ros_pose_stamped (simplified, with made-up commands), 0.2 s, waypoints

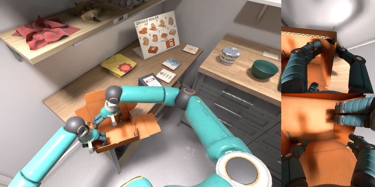R 522 -47 892, 12 22 -97, 12 97 23, 106, tips 0 -62 146, 12 61 146, -12 61 146. L 475 37 833, 2 -19 -98, 19 97 -18, 33, tips 0 26 145, 12 -25 147, -12 -24 147. Base. Camera 105 21 1582, 55 -35 -76, -52 -86 2
right_pose: {position: {x: 0.5224, y: -0.0470, z: 0.8916}, orientation: {x: 0.066, y: 0.990, z: 0.114, w: 0.051}}
right_gripper: {position: 0.1058}
right_thumb: {thumb_x: 0.0000, thumb_y: -0.0621, thumb_z: 0.1455}
right_index: {index_x: 0.0115, index_y: 0.0607, index_z: 0.1465}
right_middle: {middle_x: -0.0115, middle_y: 0.0610, middle_z: 0.1464}
left_pose: {position: {x: 0.4753, y: 0.0372, z: 0.8328}, orientation: {x: 0.094, y: 0.991, z: -0.092, w: 0.016}}
left_gripper: {position: 0.0330}
left_thumb: {thumb_x: 0.0000, thumb_y: 0.0255, thumb_z: 0.1452}
left_index: {index_x: 0.0115, index_y: -0.0247, index_z: 0.1472}
left_middle: {middle_x: -0.0115, middle_y: -0.0245, middle_z: 0.1467}
base: {forward: 0.0000, left: 0.0000, turn_left: 0.000}

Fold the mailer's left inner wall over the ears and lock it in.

right_pose: {position: {x: 0.5255, y: -0.0308, z: 0.8946}, orientation: {x: 0.066, y: 0.990, z: 0.114, w: 0.052}}
right_gripper: {position: 0.1057}
right_thumb: {thumb_x: 0.0000, thumb_y: -0.0620, thumb_z: 0.1450}
right_index: {index_x: 0.0115, index_y: 0.0603, index_z: 0.1470}
right_middle: {middle_x: -0.0115, middle_y: 0.0611, middle_z: 0.1463}
left_pose: {position: {x: 0.4757, y: 0.0382, z: 0.8247}, orientation: {x: 0.096, y: 0.994, z: -0.042, w: 0.031}}
left_gripper: {position: 0.0010}
left_thumb: {thumb_x: 0.0000, thumb_y: 0.0025, thumb_z: 0.1362}
left_index: {index_x: 0.0115, index_y: -0.0057, index_z: 0.1402}
left_middle: {middle_x: -0.0115, middle_y: -0.0075, middle_z: 0.1407}
